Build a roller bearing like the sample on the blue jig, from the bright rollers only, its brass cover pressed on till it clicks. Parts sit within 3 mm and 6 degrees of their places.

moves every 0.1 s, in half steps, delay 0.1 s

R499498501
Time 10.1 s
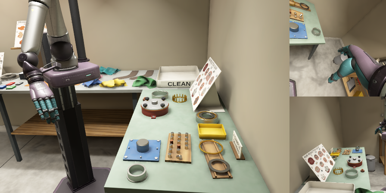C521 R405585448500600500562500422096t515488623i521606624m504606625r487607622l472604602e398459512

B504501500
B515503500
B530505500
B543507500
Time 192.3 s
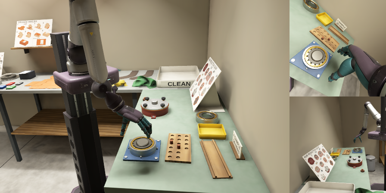C521 R488612449499600500600501497096t515491624i521602626m504603625r488603621l472601604e448475467

hold
hold
hold
hold
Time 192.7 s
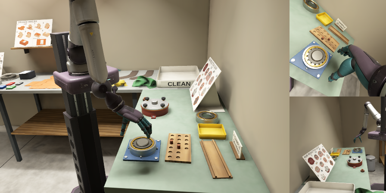C521 R488612449499600500600501497096t515491624i521602626m504603625r488603621l472601604e448475467

hold
hold
hold
hold
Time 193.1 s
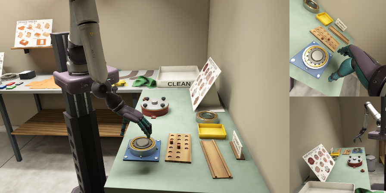C521 R488612449499600500600501497096t515491624i521602626m504603625r488603621l472601604e448475467

done
